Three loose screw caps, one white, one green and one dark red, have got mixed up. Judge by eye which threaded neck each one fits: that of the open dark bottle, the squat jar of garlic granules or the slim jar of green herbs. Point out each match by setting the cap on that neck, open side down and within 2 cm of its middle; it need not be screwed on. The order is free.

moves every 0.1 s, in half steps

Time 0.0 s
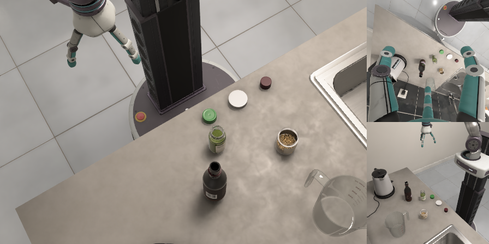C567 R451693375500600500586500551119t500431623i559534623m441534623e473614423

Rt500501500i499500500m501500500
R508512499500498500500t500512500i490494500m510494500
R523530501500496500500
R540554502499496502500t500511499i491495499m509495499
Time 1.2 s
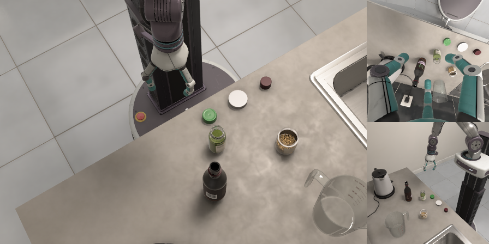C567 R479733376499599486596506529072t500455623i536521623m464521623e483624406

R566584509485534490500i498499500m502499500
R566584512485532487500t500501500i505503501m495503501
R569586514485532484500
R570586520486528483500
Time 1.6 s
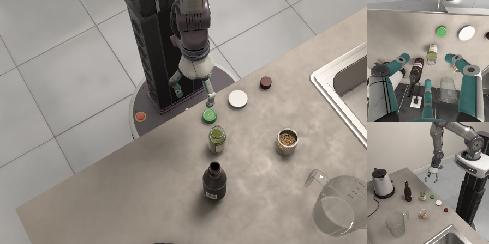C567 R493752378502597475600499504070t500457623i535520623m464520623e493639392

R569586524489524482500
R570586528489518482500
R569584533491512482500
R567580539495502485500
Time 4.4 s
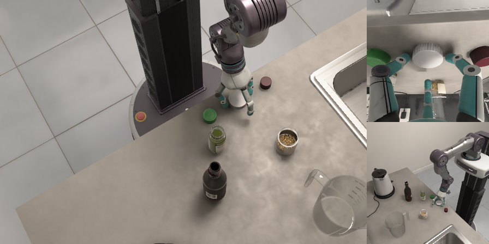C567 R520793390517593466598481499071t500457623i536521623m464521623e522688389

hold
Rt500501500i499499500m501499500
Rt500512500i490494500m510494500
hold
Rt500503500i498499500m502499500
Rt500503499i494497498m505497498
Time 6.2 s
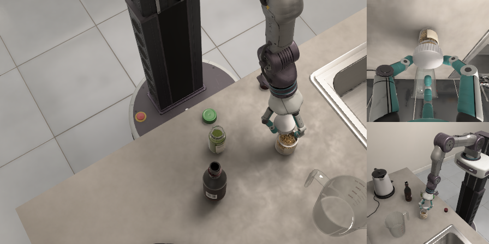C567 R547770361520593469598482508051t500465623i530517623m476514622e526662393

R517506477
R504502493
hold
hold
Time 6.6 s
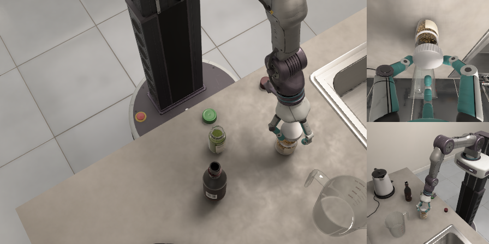C567 R549771357520593468598481508051t500465623i530517623m476514622e527664393

hold
hold
R496502499
R493506499
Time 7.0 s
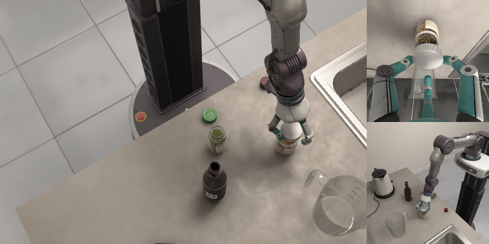C567 R549771357520593468598481508051t500465623i530517623m476514622e527664393

R493508499
R496508499
R496508499500502500500
R494510500
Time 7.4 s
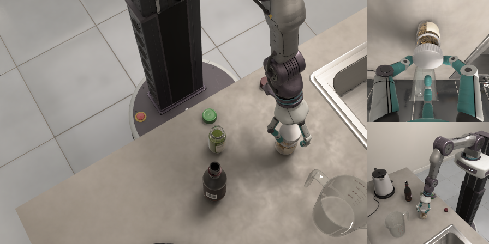C567 R549774357520593468598481507051t500465623i530517623m476514622e527666393

R497510500
R497510500i495496499
R497508500
R497508500i495496499
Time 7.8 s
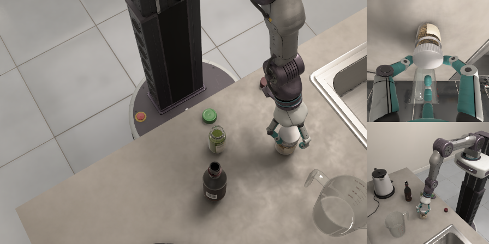C567 R549776357520593468598481507051t500465623i530517623m476514622e527668392

R496510502500500500500i495495499
R496510502
R497506500i495495499
Ri495495499
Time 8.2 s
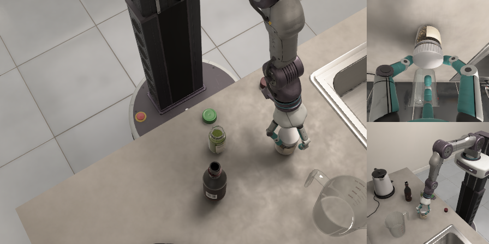C567 R549778357520593468598481507051t500465623i530517623m476514622e527670392

Ri494495499
Ri494495499
Ri494495499
Rt500504499i495496499
Rt500502500i498499500
Rt500499500i501500500m499500500
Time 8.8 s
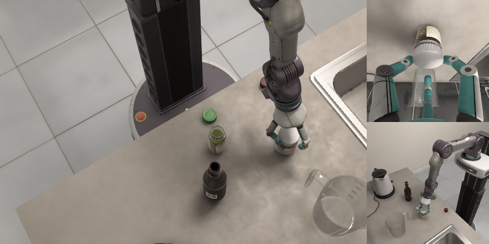C567 R549778357520593468598481507051t500465623i530517623m476514622e527670392

Rt500497500i503501500m497502500
Rt500495500i504502500m495503500
Rt500491500i507504500m489506501
Rt500494500m490506501
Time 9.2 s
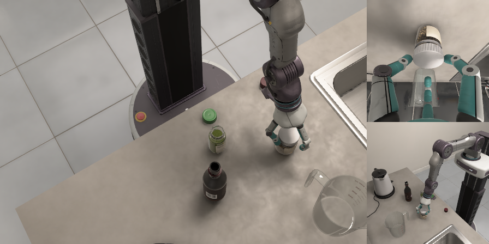C567 R549778357520593468598481507062t500460623i534520623m472516622e527670392

Rt500497500i503502500
hold
Rm498501500
hold
hold
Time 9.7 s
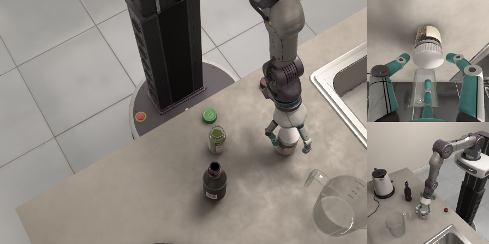C567 R549778357520593468598481507072t500457623i537522623m464521623e527670392

R479498516498502499500
R457498532497504497500
R433500545491508495500
R411506555487512491500
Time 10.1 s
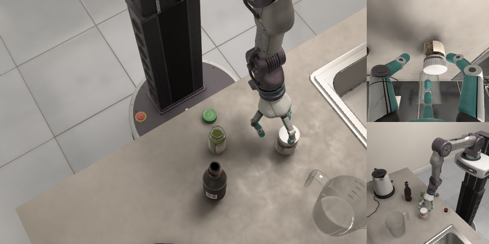C567 R539778364521590463598479504072t500457623i537522623m464521623e525668391

R400510559481516489500
R398512558476520488500
R398514555475522489500
R398518552477524491500
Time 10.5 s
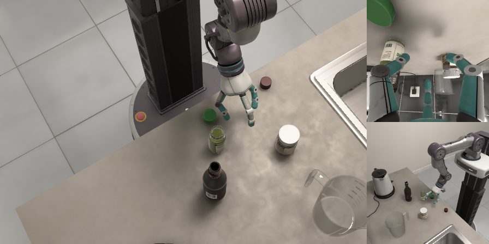C567 R518780377521581445595471494072t500457623i537522623m464521623e517679386

R400518546480528493500
R406518536483528496500
R428514523488524498500
R453510509496516499500
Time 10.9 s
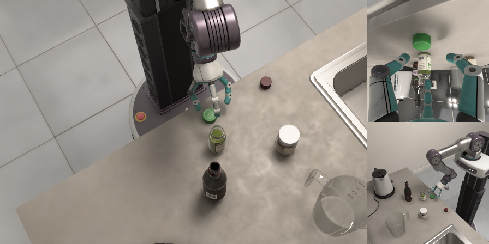C567 R501783384513574434592466480072t500457623i537522623m464521623e503697383

R475506502500508500500
R490502499500504500500
hold
R497500500
hold
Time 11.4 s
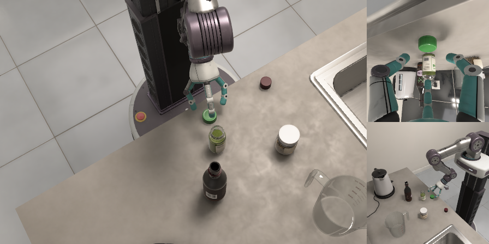C567 R499784384511574434591467477072t500457623i537522623m464521623e500699383

hold
R499512492t500505500i496498500m504497500
R501526483
R502532486t500505500i496498500m504497500
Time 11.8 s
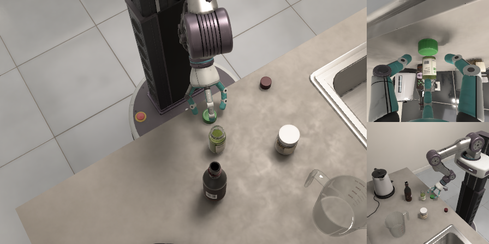C567 R499787381511574434591466477065t500461623i535520623m467519623e500700383

R499532492t500504500i496497500m503498500
R498526496m503498500
R498516499t500505499i493496499m507496499
R499508502t500502500i498499500m502499500
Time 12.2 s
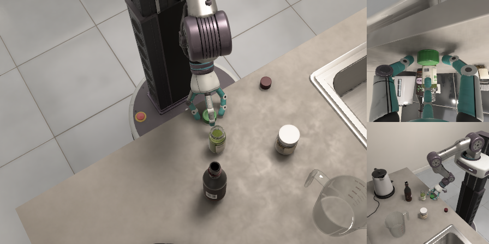C567 R499792381511574434591467477054t500466623i530517623m471516622e499704384

Rt500500501m499500500
Rt500499501
Rt500499500
Rt500507500i495497500m505497501
Rt500513500i490494500m510494501
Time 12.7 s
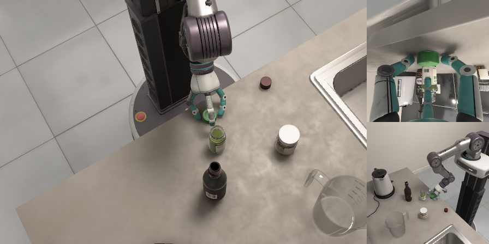C567 R499792381511574434591467477051t500468623i528516623m472516623e499704384

Ri490494500m510494500
Rt500504499i495497499m505497499
R498498499t500503498i493496497m504498498
R496486499
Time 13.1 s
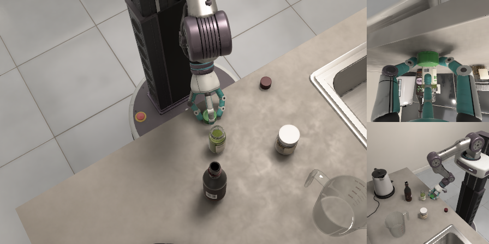C567 R499792381511574434591467477039t500472623i524514623m480512622e499704384

R493472499500502500500t500508498i491495498m504497499
R484450491500506500500
R475432484500510500500
R470420474500512500500
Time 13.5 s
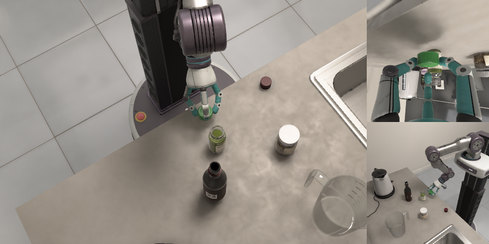C567 R496780378507575434590467472036t500474623i524514624m483510622e497694381

R469414463498512499500
R485418450
R505428441500498500500
R531452442500490500500
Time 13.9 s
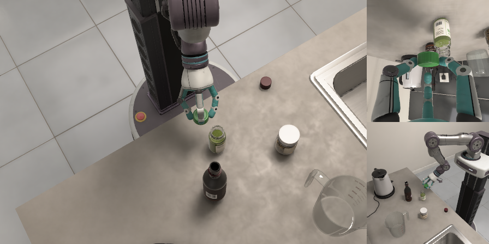C567 R494765369505575434589467469036t500474623i524514624m484509622e494671380

R550478451500486500500
R548498465498486499500
R535506480498490499500
R516506493500494500500
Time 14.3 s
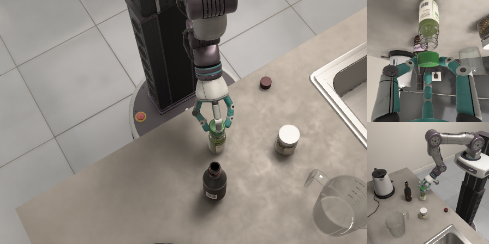C567 R503763360511574434592467478036t500474623i524514624m484509622e500666382

hold
hold
R499498502
R500500500
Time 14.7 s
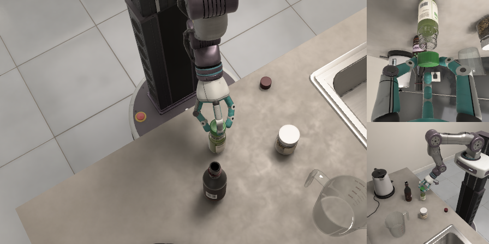C567 R504763360511574434592467478036t500474623i524514624m484509622e500666382

R498504499
R497506500
R496508502
R496510502
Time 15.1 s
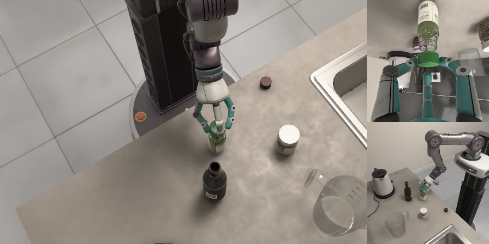C567 R503765360511574434592467478036t500474623i524514624m484509622e500667382

R497510500
R497508500
R497508500500500500500
R497510500
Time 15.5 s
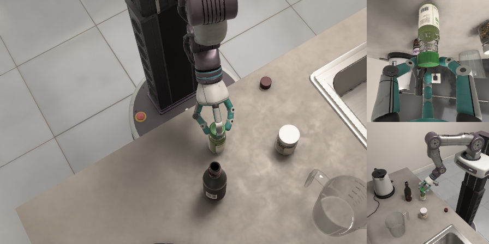C567 R503767360511574434592467478036t500474623i524514624m484509622e500669381

R499510502
R499508502
R497508500
R497510500i491495497
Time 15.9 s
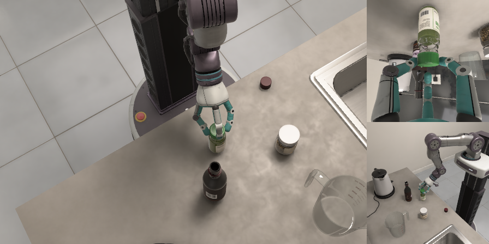C567 R503769360511574434592467478036t500473623i524514624m484509622e500671381

R497510500
R497508500
hold
R499502502
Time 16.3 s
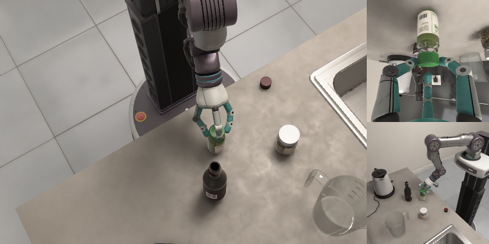C567 R503771360511574434592467478035t500473624i524514624m484509622e500673381

R499500502
hold
Rt500505499i493496498
Rt500502500i498499500
Rt500499500i501501500m499501500
Rt500497500i503502500m497502500
Rt500495499i504503499m495503500
Rt500491499i508505499m489507501
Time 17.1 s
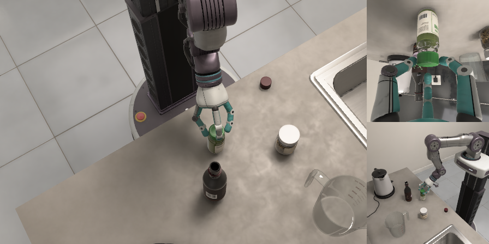C567 R503771360511574434592467478040t500471624i526515624m482510622e500673381

Ri505503499m489506501
Rt500497500m491505501
hold
Ri499500500
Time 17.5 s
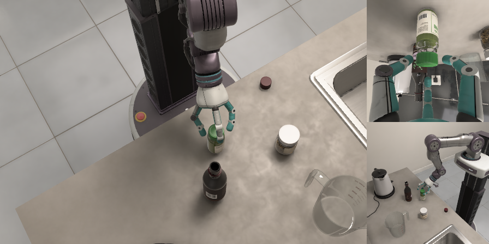C567 R503771360511574434592467478057t500464623i531518623m471517623e500673381

Rt500501500
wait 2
R504504520500498500500t500501500
R515510541503492500500
R532516564509484502500
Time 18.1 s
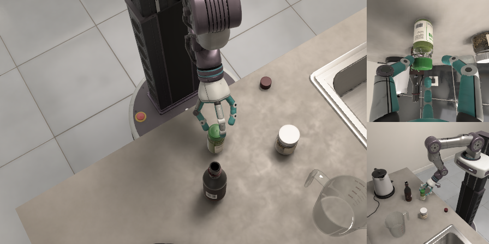C567 R505772364513575435592467480057t500465623i531518623m470517623e502675381

R548520580513478503500
R556522582517474504500
R560522575520472507500
R561522567522470508500
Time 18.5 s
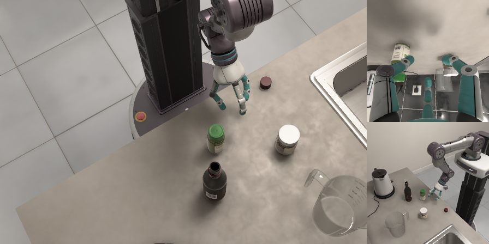C567 R516777381520583448596472494056t500465623i530518623m470517623e515679385

R561520565521468510500
R559518563519468508500
R559518563518468510500
R557518562513468509500
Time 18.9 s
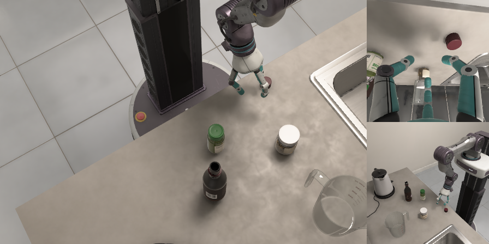C567 R530782396524591467597480516056t500465623i530518623m470517623e530678393

R553516558509470505500
R541512548505476504500
R527508533502484501500
R513504516500492500500
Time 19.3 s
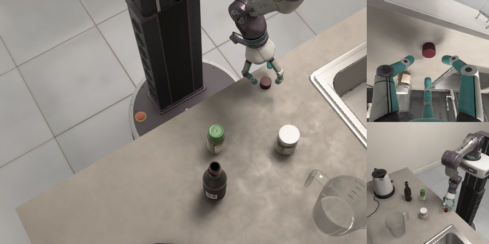C567 R537784405527593473594482530056t500465623i530518623m470517623e541680402

hold
R499500502
hold
R498500499500500500500t500505500i496498500m504498500
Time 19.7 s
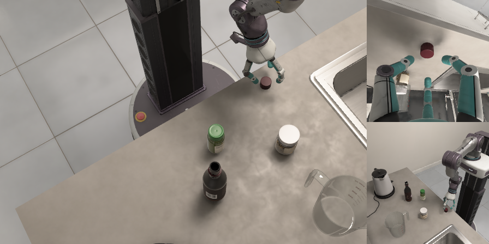C567 R538785405527593474593481531056t500465623i530518623m470517623e541680403

R502512494
R505524491t500501500i499499500m501499500
R504530493t500505499i494496499m506497499
R501530493t500501500i499500500m500500501
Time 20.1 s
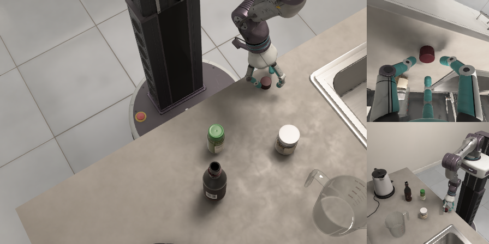C567 R540790404527593474593481531046t500471623i526515623m474515622e541684403

R498524496t500505499i496497499m504498499
R497516500t500499500i501500500m499501500
R497508500m499500500
hold
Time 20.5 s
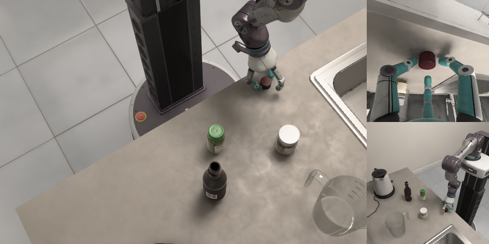C567 R540793404527593474593481531045t500471623i525515622m475515622e541687403

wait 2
Rt500510500i491495500m509495500
Rt500503500i497498500m504498500
Rt500503500
Rt500504500i497498500m504498500
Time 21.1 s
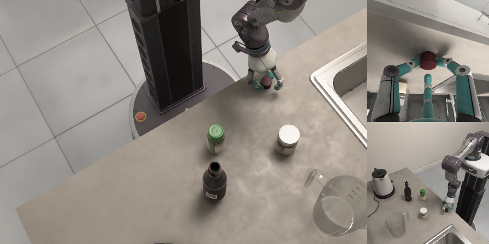C567 R540793404527593474593481531037t500475623i522513623m479512623e541687403

Rt500504500
Rt500504500
Rt500501499i498499499m502499499
Rt500504498i495497498m504498498
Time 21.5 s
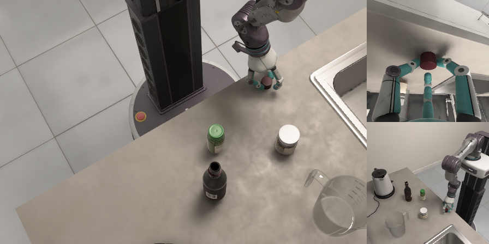C567 R540793404527593474593481531031t500478623i520512623m482510623e541687403

R497490497500502500500
R495476493500504500500t500505499i494497498m504498499
R487456481500508500500
R477438462500516500500
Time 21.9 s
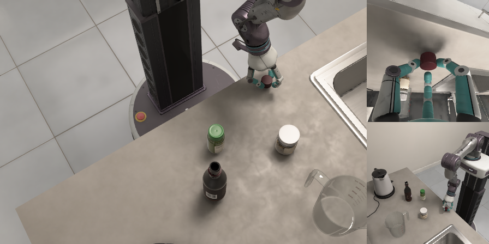C567 R539788402526593473594481528027t500479623i520512623m486508621e540682402

R467430443500522500500
R457428430500526500500
R454430421500528500500
R452432420500530500500
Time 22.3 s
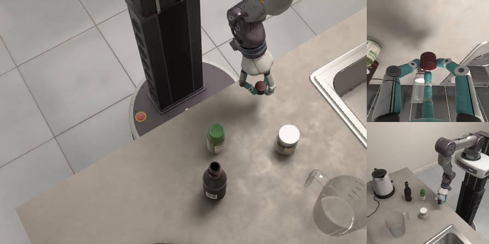C567 R532773388521593469598482510027t500479623i520512623m487508621e528664394

R451432419500528500500
R452434417500526500500
R451436416500524500500
R451436416500522500500
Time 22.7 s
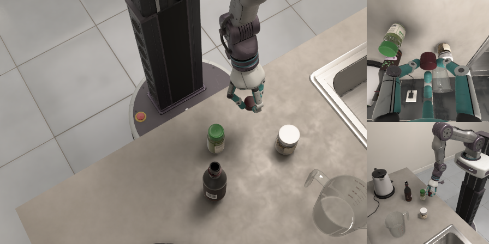C567 R522758371514593466598482490027t500479623i520512623m487508621e514648393

R449438415498522499500
R449440415498520499500
R448446413500518500500
R447452411500518500500
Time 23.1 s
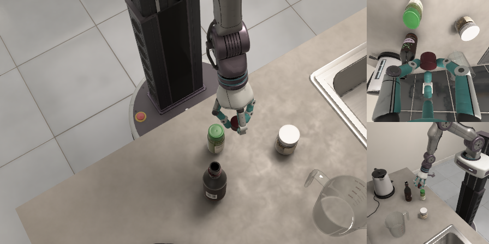C567 R513746352509593464595482476027t500479623i520512623m487508621e503639394

R449460409498516499500
R450472410498516499500
R458486422500512500500
R469494444500508500500
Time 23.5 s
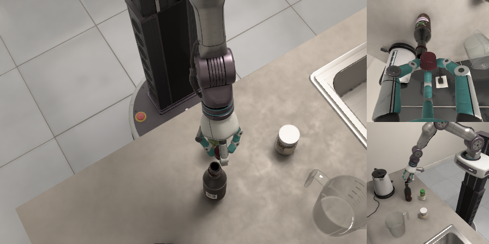C567 R504740335505593464592482465027t500479623i520512623m487508621e496642391

R480498468497504500500
R489500488
hold
hold
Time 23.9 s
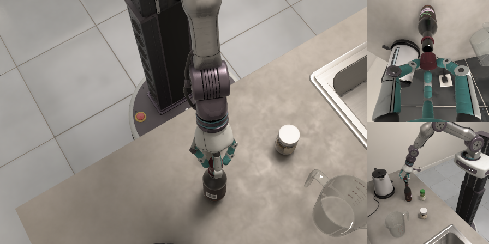C567 R501740329504593463591482463027t500479623i520512623m487508621e495644389

hold
hold
hold
R497502503
R496506505
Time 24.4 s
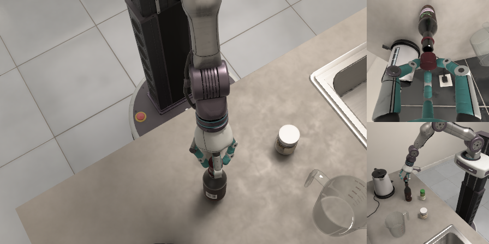C567 R501740329504593463591482463027t500479623i520512623m487508621e495644389

R496510505
R496510502
R496510502
R499510502
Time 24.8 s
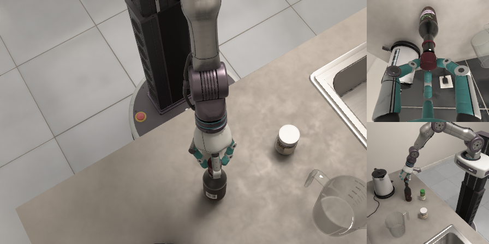C567 R500742329504593463591482463027t500479623i520512623m487508621e495646389

R499510502
R499510502
R499510502
R499510502
